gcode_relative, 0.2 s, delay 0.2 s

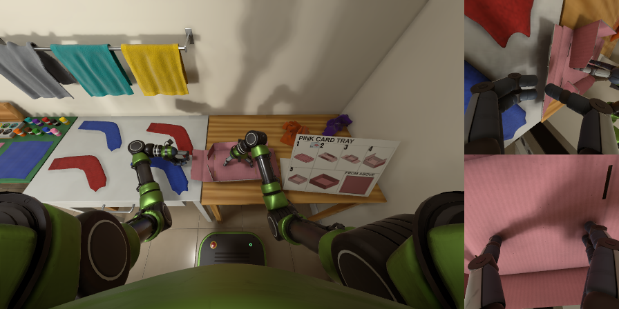R 518 -35 16, 1 -1 -100, 1 -100 1, 126, tips 0 -75 146, 12 74 146, -12 74 147. L 522 236 47, 4 -67 -74, 4 -74 67, 9, tips 0 13 127, 12 -13 129, -12 -13 129. Base. Head 0 57. Camera 100 0 770, 54 0 -84, 0 -100 0

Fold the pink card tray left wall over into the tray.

T2 G91 G1 X0.2 Y-7.5 Z-7.6 A3.3 B0.5 C1.0 S19.4
T2 M100 (thumb) 0.0 1.7 0.3
T2 M100 (index) 0.0 -2.3 0.1
T2 M100 (middle) 0.0 -2.6 -0.3
